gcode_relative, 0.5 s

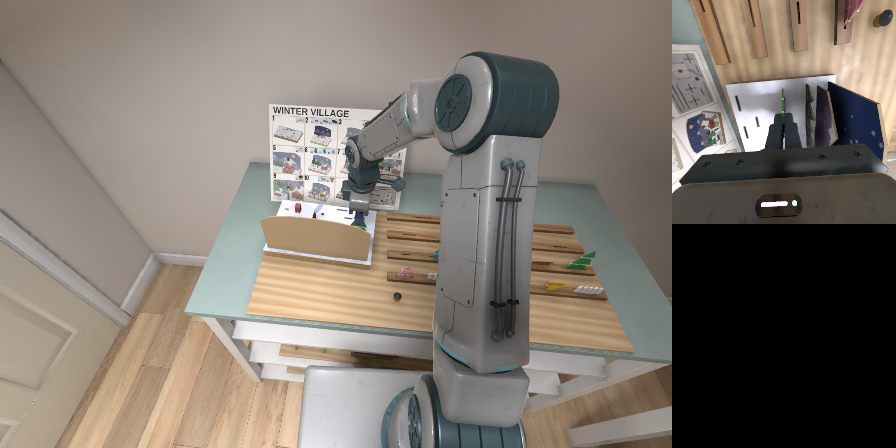R 553 119 911, 0 0 -100, -99 11 0, 3. Base. Camera 0 154 1542, 64 3 -77, 5 -100 0

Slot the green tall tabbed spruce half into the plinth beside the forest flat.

G91 G1 X0.0 Y-0.1 Z-3.1 A0.0 B0.0 C0.0 S13.6
